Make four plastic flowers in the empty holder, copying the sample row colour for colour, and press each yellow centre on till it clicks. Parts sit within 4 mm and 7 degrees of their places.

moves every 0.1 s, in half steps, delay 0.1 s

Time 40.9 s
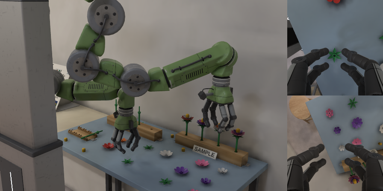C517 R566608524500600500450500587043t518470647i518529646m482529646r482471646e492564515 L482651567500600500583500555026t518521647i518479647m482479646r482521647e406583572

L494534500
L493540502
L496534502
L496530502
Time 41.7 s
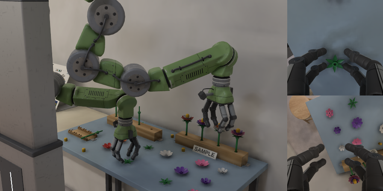C517 R567608524500600500450500587043t518470647i518529646m482529646r482471646e492564515 L482662567500600500583500555036t518526647i518474647m482474647r482526647e406586572

hold
L497500500t500494500i500506500m500505500r500494500
L497502500t500488500i500511500m500511500r500488500
Lt500496500i500503500m500503500r500497500
Lt500495498i500507498m500507498r500493498
Lt500497500i500502500m500502500r500497500
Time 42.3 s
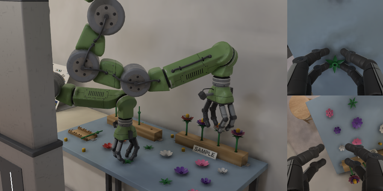C517 R567608524500600500450500587043t518470647i518529646m482529646r482471646e492564515 L482662567500600500583500555020t518517647i518481647m482481647r482518647e406586572

Lt500496500i500504500m500504500r500495500
Li500503501m500503501
Lt500499499i500502499m500502499r500498499
Lt500496499i500506498m500507498r500493498
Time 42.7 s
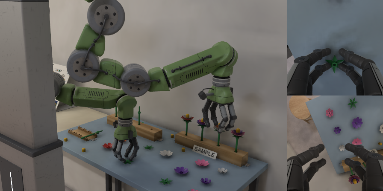C517 R567608524500600500450500587043t518470647i518529646m482529646r482471646e492564515 L482662567500600500583500555014t518514647i518484646m482483647r482515647e406586572

Lt500496499
L499498501r500493498
L499492501500498500500
L496466507500486500500t500503501i500497502m500504500r500499500
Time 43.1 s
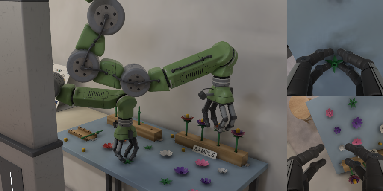C517 R567608524500600500450500587043t518470647i518529646m482529646r482471646e492564515 L482662567500600500583500555005t518511645i518489645m482483647r482515647e406586572

L494442519500472500500r500498500
L489440544500458500500t500503501m500505500
L484450573500446500500m500505499r500497499
L480458588500442500500
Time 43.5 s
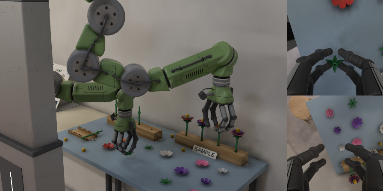C517 R567608524500600500450500587043t518470647i518529646m482529646r482471646e492564515 L481653571500600500572500570010t518513646i518487647m482484648r482516648e404584573

L482460593500442500500m500505498r500496498
L482462593501442501500r500495498
L482464593501440501500
L479464593501440501500m500506498r500494498e505486513
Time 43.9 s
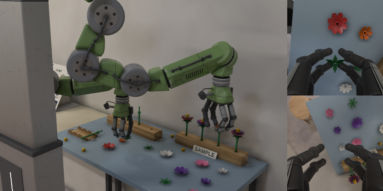C517 R566608524500600500450500587043t518470647i518529646m482529646r482471646e492564515 L477644590501600499537500593011t518514646i518487647m482484647r482517647e402583575

L479464593501442501500e510486515
L480462594501442501500r500493498e515486519
L482464593501442501500m500506497
L482462593503440500500m500507497r500492497
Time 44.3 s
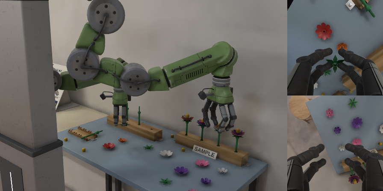C517 R566608524500600500450500587043t518470647i518529646m482529646r482471646e492564515 L474637609500600499495501600011t518514646i518487647m482484647r482516647e403580578

L480464591500442500500
L480462591500442500500
L480462591501442501500m500508497r500491497
L480462591501442501500
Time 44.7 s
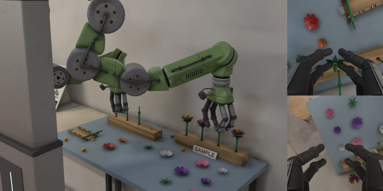C517 R566608524500600500450500587043t518470647i518529646m482529646r482471646e492564515 L470629629501600499454501589011t518514646i518487647m482484647r482516647e408578584

L480462591501442501500r500490497
L480462591500442500500m500509497
L480464591500442500500
L480466591503444500500r500489496
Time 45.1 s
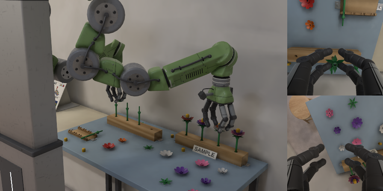C517 R566608524500600500450500587043t518470647i518529646m482529646r482471646e492564514 L466622648500600499421501562011t518514646i518487647m482484647r482516647e413574594

L483472585503446500500m500510496
L486496561501456501500
L491518533500468500500r500488496
L496520510501484499500m500511496r500488495
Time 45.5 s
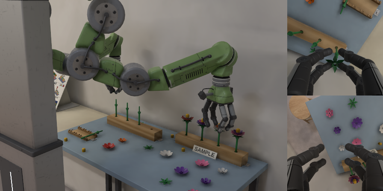C517 R566608524500600500450500587043t518470647i518529646m482529646r482471646e492564514 L463617665500600500404500528011t518514646i518487647m482484647r482516647e417571605

hold
L497500497
Lm500512495r500487495
hold
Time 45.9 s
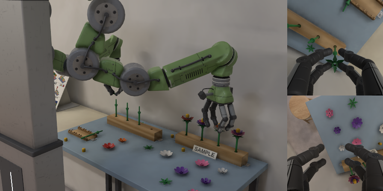C517 R566608524500600500450500587043t518470647i518529646m482529646r482471646e492564514 L463620667501600500402501521011t518514647i518487647m482484647r482516647e417572606

Lm500513495
hold
Lm500514495r500486494
hold
